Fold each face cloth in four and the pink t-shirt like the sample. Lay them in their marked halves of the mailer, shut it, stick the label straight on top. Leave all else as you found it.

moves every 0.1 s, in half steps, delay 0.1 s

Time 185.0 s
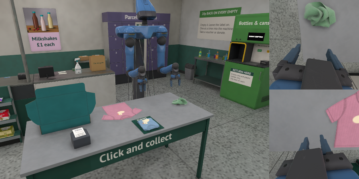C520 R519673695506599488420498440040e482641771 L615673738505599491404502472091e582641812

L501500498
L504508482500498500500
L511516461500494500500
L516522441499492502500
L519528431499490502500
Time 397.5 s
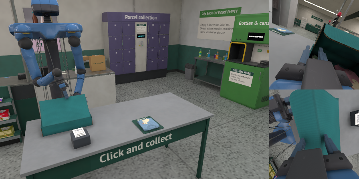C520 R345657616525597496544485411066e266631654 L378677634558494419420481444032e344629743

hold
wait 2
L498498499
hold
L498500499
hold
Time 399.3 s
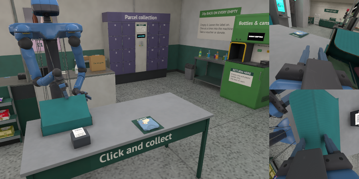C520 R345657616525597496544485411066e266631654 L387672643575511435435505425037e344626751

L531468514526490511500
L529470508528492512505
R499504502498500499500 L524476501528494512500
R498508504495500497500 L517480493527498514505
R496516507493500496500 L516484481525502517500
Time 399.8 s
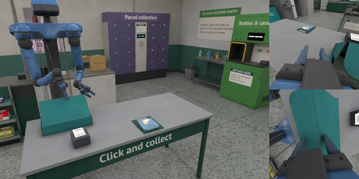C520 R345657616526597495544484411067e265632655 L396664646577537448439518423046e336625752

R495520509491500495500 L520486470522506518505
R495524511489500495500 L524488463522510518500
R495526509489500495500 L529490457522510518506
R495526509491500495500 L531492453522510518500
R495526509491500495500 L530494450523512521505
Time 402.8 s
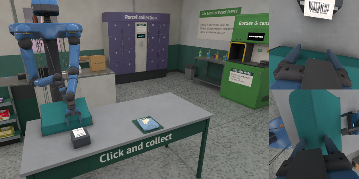C520 R342669620532593482542468415067e252633662 L372698567510597480410500456090e354608651

hold
R500502500493500496497 L498500504
R500506500488500494494 L495500506
R501508498484500492500 L495500506
R500508496480500490491 L498498504
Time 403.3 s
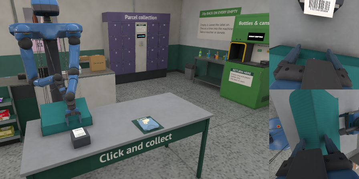C520 R343669620535590476541462417061e250634663 L372698568510597480410500456090e354609653

R500508496478500491500
R503510495478500491496 L500500500
R504512493479500489500
R504510493477500488496
R502510496477500488500
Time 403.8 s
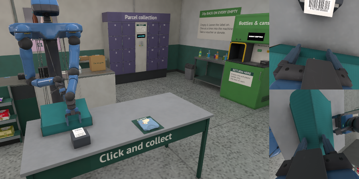C520 R343672619544578456535440428050e241633666 L372697568510597480410500456090e354610653

R502510496480500490497
R503510495484500492500
R502510496486500493500
R502510496489500495500
R502508496493500496500
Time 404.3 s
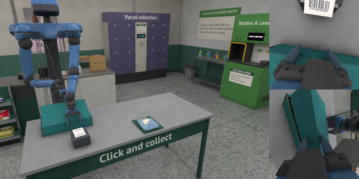C520 R343674618550568446530428438048e236633667 L372697568510597480410500456090e354610653

hold
hold
hold
R503502495
R505502491496500498497
R504502488491500495500
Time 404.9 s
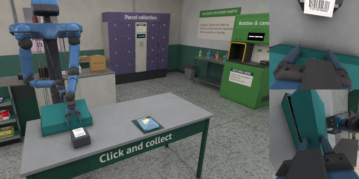C520 R343674618550566445530426439048e235633667 L372697568510597480410500456090e354610653

R504504493489500495500
R502504496493500496500
hold
hold
hold
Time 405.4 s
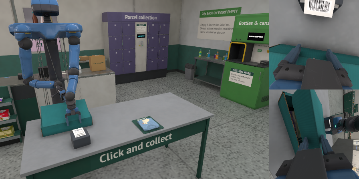C520 R344675617552561441528422444045e235633667 L372697568510597480410500456090e354610653

hold
R501508498496502498500
R500516500492502498500
R499520502490500497500
R499522502489500495500
R497522501489500495500
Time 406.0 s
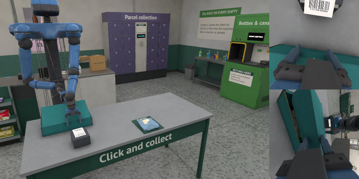C520 R343679618554556436525418449045e234632666 L372697568510597480410500456090e354610653

R499522502491500495500
R499518502491500495500
R500514500493500496500
hold
hold
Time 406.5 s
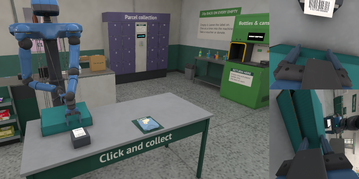C520 R343683619556549433522414455045e233632665 L372697568510597480410500456090e354610653

hold
R501502498502500501500
R501502498505500503500
R498500499514500507500
R498498499527502514503
R499498502532502516500
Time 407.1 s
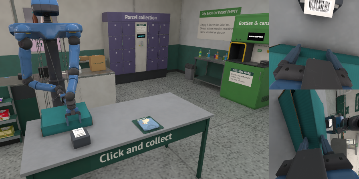C520 R343683619554554436525417450045e234632666 L372697568510597480410500456090e354610653

R500498504533500515510
R496504507531498514500
R496506512529500513505
R495508513525500513500
R496514512521500511500
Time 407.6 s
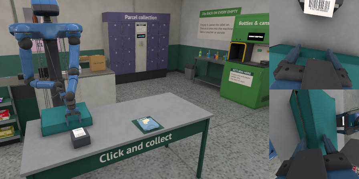C520 R342683621544579457535441427060e239633666 L372697568510597480410500456090e354610653

R495518509516500508500
R496522507511500505500
R497524505507500504500
R498524504505500503500
R498522504
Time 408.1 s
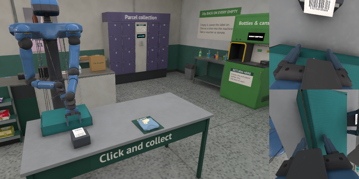C520 R341689623539586467539452421060e242633666 L372698568510597480410500456090e354610653

R499520502
R499516502
R500512500
hold
hold
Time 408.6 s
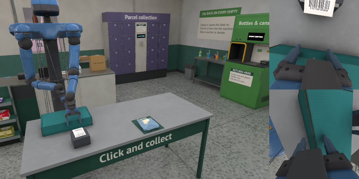C520 R341693623539586467539452421060e242633666 L372697568510597480410500456090e354610653

hold
R500506500
R500510500
R500510500
R500508500
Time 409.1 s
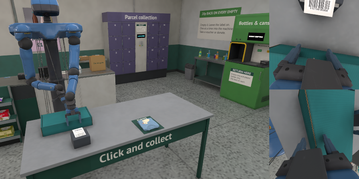C520 R341694624539586467539452421060e242633666 L372697568510597480410500456090e354610653

hold
hold
hold
R500480500
R496458498502500501490
R488440494504500505500
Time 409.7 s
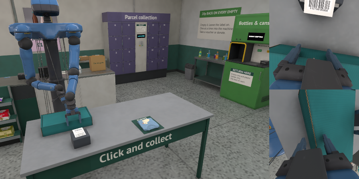C520 R341692623539586467539453421060e242633666 L372697568510597480410500456090e354610653

R477434488509502509479 L497500501
R460434477509504509500 L492498503
R447438468509504509480 L485500503
R440448464508502511500 L478500507
R439458462507502513488 L474500511500498500500
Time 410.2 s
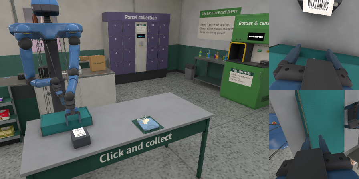C520 R332676619532591473540461417029e241633667 L370697569510597480410500456090e353611654

R440468455504504513500 L472500515
R442474450500504513491 L475502518
R443480444497502514500 L479502519501498503500
R446484439494502515495 L481504519
R455490448496502512500 L486504513
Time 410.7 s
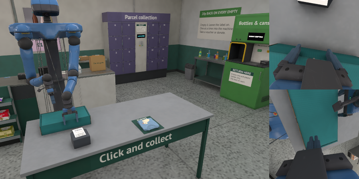C520 R314667604519595474543468415000e244633667 L363697573510597480411500455090e349616661

R467496463498502508500 L491504509500498500500
R483500480 L495502504
hold
R500500500499500502500
hold
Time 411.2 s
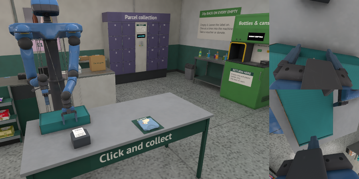C520 R308666597515595473544469415000e245633667 L362697574511597480411500454090e348617662

hold
hold
L503472495498500499496
L505446489496500498490
L507434486496502498500
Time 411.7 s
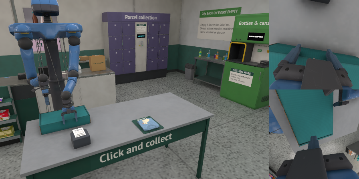C520 R309666597514595473544469415000e245633667 L362695574511597480411500454090e348618663

L511436483496504494487
L514452482496512487500
L513468484498520481497
L512476486499522479500
L513476484498524479500
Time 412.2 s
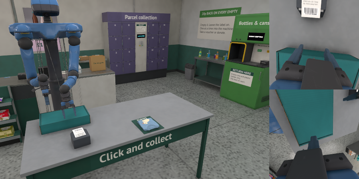C520 R309666597514595473544469415000e245633667 L365680569519595475407509464074e348618663

L514476487498524477500
L514476487498524477495
L513480484498522479500
L513482484498522479500
L514482487500524478500
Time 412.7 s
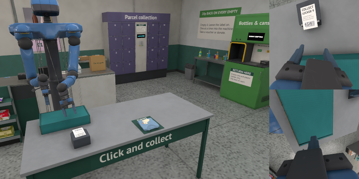C520 R309666597514595473544469415000e245633667 L369675565531590468405527483069e346618664

L514482487500524478495
L511482488498522479500
L511484488498522479500
L511486488498524479500
L512484486498524479495
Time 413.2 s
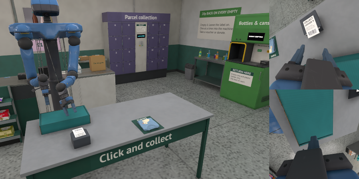C520 R309666597514595473544469415000e245633667 L373669561542581458413548506064e345620666

L511486488498522479500
L511488488498522479500
L510488489500524478500
L510488489500524478495
L510490489498522479500
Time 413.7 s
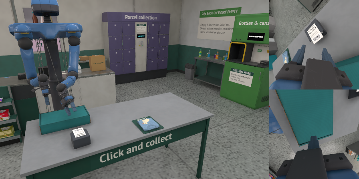C520 R309666597514595473544469415000e245633667 L375666558547571447428565524054e345622669

L510490489498522479500
L509492491498524479500
L509492491498524479495
L508494493498522479500
L508494493498522479500
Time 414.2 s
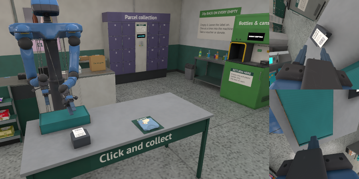C520 R309666597514595473544469415000e245633667 L378664555547560435450579536049e346624673

L507494495498524479500
L507494495499522479497
L506496496499518484500
L504498497499512488500
L501498498499506493500
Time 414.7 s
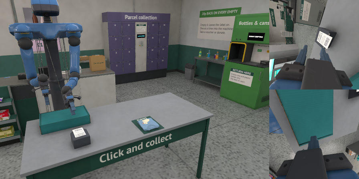C520 R309666597514595473544469415000e245633667 L380662553544551426473586543046e347625676

hold
hold
hold
R499498502 L499502502
Re501508498 L499508502e500508500
R500498500e504516497 L500516500e500516500
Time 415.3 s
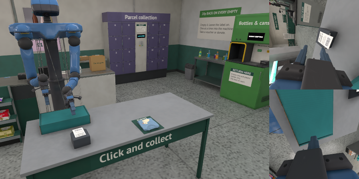C520 R308666597514595473544469415000e245634666 L380663553544550425475587543046e347626676

Re505524494 L500522500e500524500
Re508530493 L500526500e500530500
Re509536491 L500532500e500536500
Re513538489 L500536500e500538500
Re514538487 L500536500e500538500
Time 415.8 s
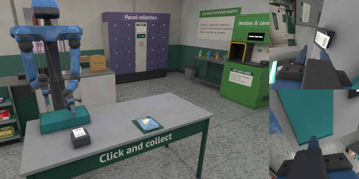C520 R308666597514595473544469416000e248643664 L380671553544550425475587543046e347635676

Re514538487 L500536500e500538500
Re514536487 L500534500e500536500
Re513532489 L500532500e500532500
R502500501e510526489 L500526500e500526500
Re508520493 L500518500e500520500
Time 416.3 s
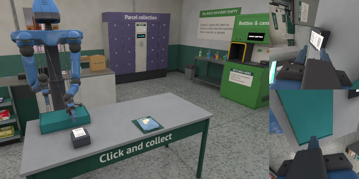C520 R308666597514595473544469416000e251652661 L380680553544550425475587543046e347644676

R500502500 L500510500e500512500
hold
hold
L500502500
L504510497
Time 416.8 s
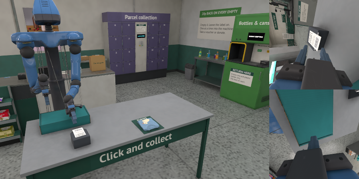C520 R309666597514595473544469416000e252653660 L380682553544550425475587543046e347645676

L505520494498502499496
L511526488496502498500
L514528482496500498494
L515528481496500498500
L514526478496502498500
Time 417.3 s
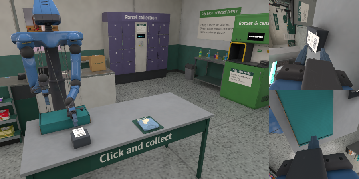C520 R309666597514595473544469415000e252653660 L383689550544547424476588541040e348643671

L516522474
L516518472498500499500
L512512477
L508508484
hold
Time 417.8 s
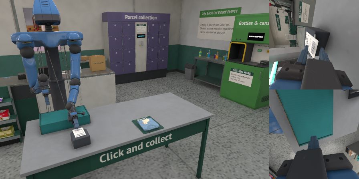C520 R309666597514595473544469415000e252653660 L387694543544545422478589540040e351637662

R499498502 L501500498
hold
hold
L499500497500500500495
L501498494
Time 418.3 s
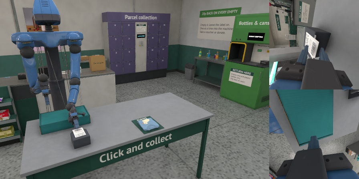C520 R309666597514595473544469416000e252653660 L387694542544546423477589540040e351636661

L501498494500500500495
hold
L499500502500500500495
hold
L502500501500500500495
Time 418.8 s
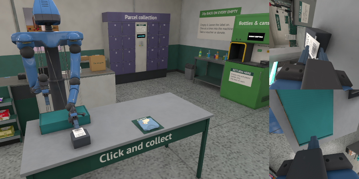C520 R309666597514595473544469415000e252653660 L387694541544546423477589540035e351635660

L502500501
hold
L500500500500500500495
hold
L499498502500500500495
